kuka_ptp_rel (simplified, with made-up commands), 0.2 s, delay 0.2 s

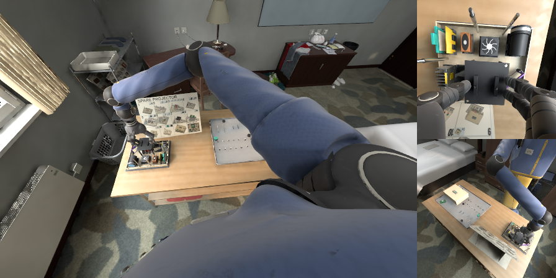R joints 88 5 -110 78 -69 2 93, 797 118 902, 0 0 -100, 33 94 0, 68, tips 0 -44 177, 15 46 178, -15 46 178. Torso joints 843. Base. Head -26 53. Camera 126 -34 1650, 54 -26 -80, -43 -90 0

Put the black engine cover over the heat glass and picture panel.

PTP_REL {A1 -0.43, A2 -0.10, A3 -0.26, A4 -0.34, A5 0.36, A6 -0.24, A7 -0.19}
GRIP(53.1)
SET_torso({t1 1.1})
